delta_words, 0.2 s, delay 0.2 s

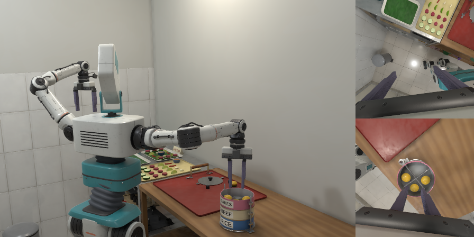R 242 553 1452, -4 99 -14, 97 0 -26, 42. L -561 282 2066, 0 100 0, 87 0 -49, 128. Base. Camera 1568, -1 17 99, 100 3 0

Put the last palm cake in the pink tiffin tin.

R right 23 down 4 away 100 tipaway 3 cw 4 tipright 1 L right 1 B500500500
